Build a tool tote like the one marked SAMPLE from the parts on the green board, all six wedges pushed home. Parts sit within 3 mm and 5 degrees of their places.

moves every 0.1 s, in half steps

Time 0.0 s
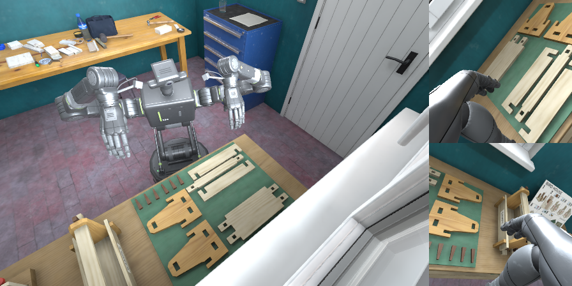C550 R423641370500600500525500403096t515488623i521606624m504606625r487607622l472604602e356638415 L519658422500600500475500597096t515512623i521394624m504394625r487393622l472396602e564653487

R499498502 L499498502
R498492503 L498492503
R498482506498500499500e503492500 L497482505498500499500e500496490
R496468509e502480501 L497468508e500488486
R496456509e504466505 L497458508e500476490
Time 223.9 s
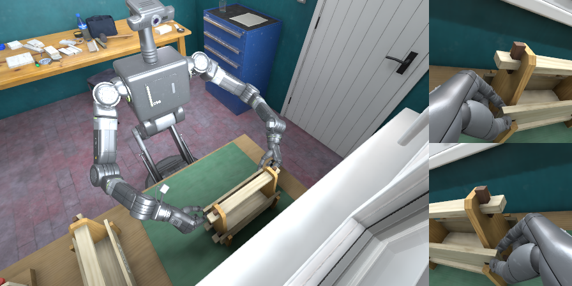C550 R492690325565556550560502420002t516534624i516556626m507545562r490543556l478542551e387688367 L553690371433556451440498580001t515466625i517444626m506455563r490457556l478458551e551674489

R497520500 L499520502
R497524500 L497524500
R497526500 L499526502
R497522500 L499522502
R499514502 L499514502
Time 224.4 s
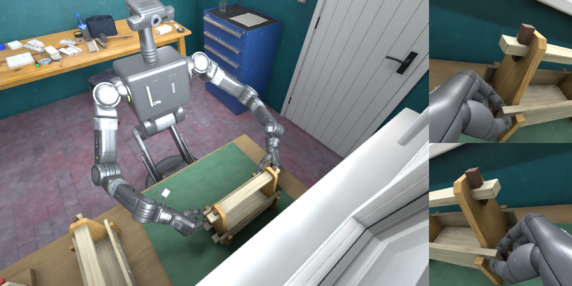C550 R492697325565556550560502420002t516534624i516556626m507545562r490543556l478542551e386690369 L553697371433556451440498580001t515466625i517444626m506455563r490457556l478458551e549677489

L499506502
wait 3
Rt501505498i501495498 Lt501494498i501506498
Rt499500500i500501500 Lt499500500i500499500
Rt500499500 Lt500501500
Rt500499500i500502500 Lt500501500i500498500
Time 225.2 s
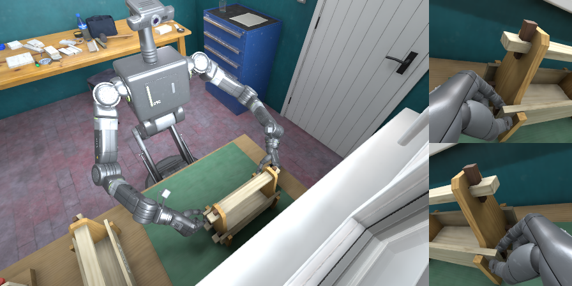C550 R492698325565556550560502420004t516533625i516558626m507545562r490543556l478542551e387690369 L553698371433556451440498580004t516467625i517442626m506455563r490457556l478458551e548677489

Rt500498500i500502500 Lt500502500i500498500
Rt500497500i499503500 Lt500503500i500497500
Rt500492500i499509500m500499504r500499504l500499503 Lt500507500i499491500m500500502r500502504l501502502
R497498500t500488500i499514500 Lt500512500i499487500m500501507r500501503l500501503
Rt499484500i499517500m500499508r500498507l501498506 Lt499515500i498483500m500500505r500502507l501502505
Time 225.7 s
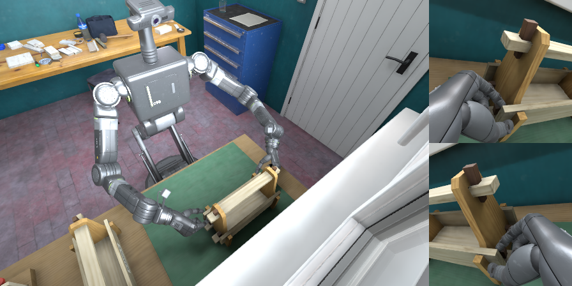C550 R492698325565556550560502420015t516525625i516567626m507544565r490542559l478541553e386690369 L553698371433556451440498580015t516475625i516434626m506456566r490458558l478459553e548677489

Rt499483500i499518500m500500505r500500504l500499503 Lt499517500i499482500m500500503r500500504l500501504
Rt500483500i500517500m499500506r500501503l500500503 Lt499517499i499483499m500500505r500500504
Rt500490500m499500504r500500502l500500502 Lt500511499r500500502l500500502
Rr500500502 Lm500500504r500500502
Li500498500m500500502l501500502
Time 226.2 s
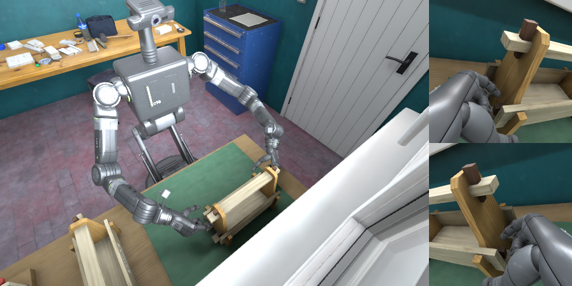C550 R491698325566556550560502420046t515505625i515589626m506544573r490541564l478540558e386690369 L553698371433556451440498580046t515495624i515412625m506456573r490459564l478460558e548677489

Rr500499501l501500501 Lr500500502
Rr500499501 Lr500501501
Lr500501501
Rr500499501l500499501
R497496500 L499496502l500501501
R496494499 L502494504
R487486491 L512486511
R474476482 L525476520
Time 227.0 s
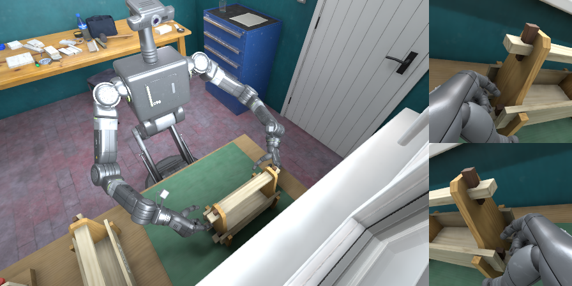C550 R490696324566556550560502420047t515505625i515589626m506544574r490540566l478539560e386690369 L555697372433556451440498580047t515496624i515411625m506456574r490460566l479461560e549676490

R461466475498502503500 L534464529502500497500
R456456476492502511500 L535456534508500489500
R449442479482500522500 L533442540516502477500e532442525
R442428481473500532500 L535428547524502466500
R445430484471500534500 L532428545525502464500
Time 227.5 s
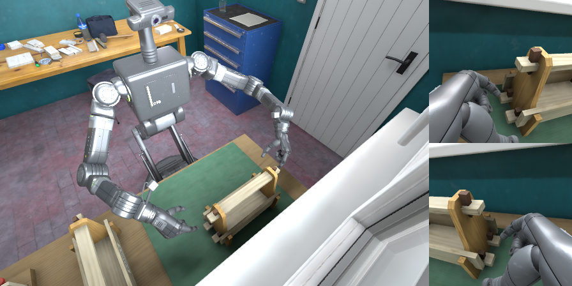C550 R479685318557570542559501419047t515505625i515589626m506544574r490540566l478539560e378681362 L564685381442570458440499580047t515496624i515411625m506456574r490460566l479461560e555665495

R458448487478500528500 L524446536521502471500
R476470493487500518500 L512470521513500482500
R490488498 L506486509506500492500
hold
hold
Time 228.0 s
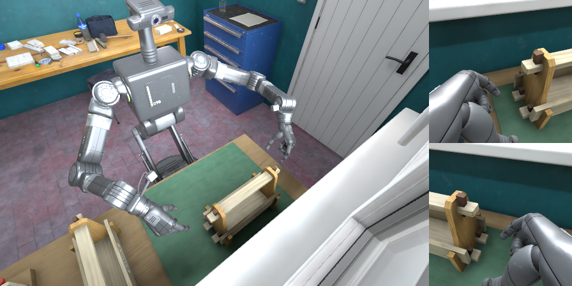C550 R472679316546582534559501419047t515505625i515589626m506544574r490540566l478539560e376674357 L568678386453582467441499581047t515496624i515411625m506456574r490460566l479461560e558658497

hold
hold
L497498500
hold
hold
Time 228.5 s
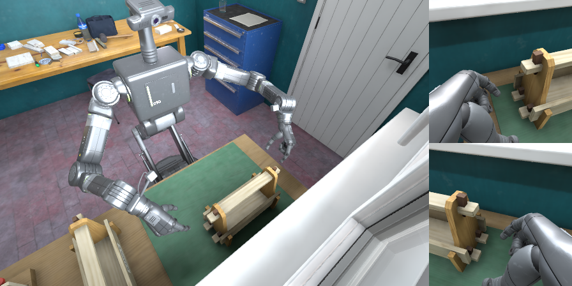C550 R472678316546582534559500419047t515505625i515589626m506544574r490540566l478539560e376674357 L568678386453582466441499581047t515496624i515411625m506456574r490460566l479461560e558658497

L497498500
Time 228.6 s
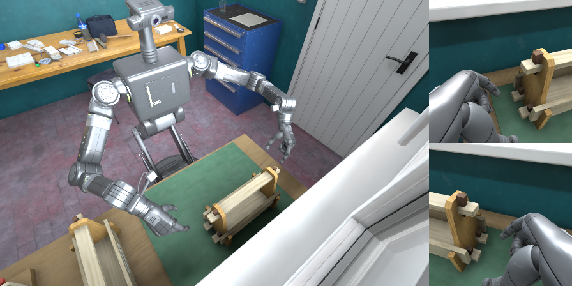C550 R472678316546582534559501419047t515505625i515589626m506544574r490540566l478539560e376674357 L568678386453582466441499581047t515496624i515411625m506456574r490460566l479461560e558658497

done
